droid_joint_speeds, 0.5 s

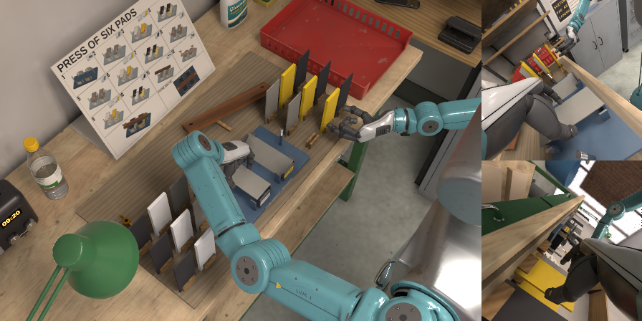R joints -11 65 -16 124 66 6 -100, 459 -258 983, 99 0 -14, 0 100 0, 39, tips 15 10 124, 15 84 126, 6 44 74. L joints 70 6 -37 50 74 -93 -57, 553 45 985, -14 -2 -99, 0 100 -2, 33, tips 15 -14 124, 15 -80 125, 6 -44 67. Torso joints 337. Base. Camera 114 597 2107, 35 -43 -83, -79 -62 0

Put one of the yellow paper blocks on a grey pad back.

[0.19, 0.09, -0.21, -0.07, -0.04, 0.09, 0.11, 0.60, 0.000, 0.000, 0.000, 0.000, 0.000, 0.000, 0.000, 0.000, 0.000, 0.03, -0.04, 0.00, -0.14, 0.01, 0.01, -0.07, 0.82, 0.000, 0.000, 0.000, 0.000, 0.000, 0.000, 0.000, 0.000, 0.000, 0.000, 0.000, 0.000, 0.000]
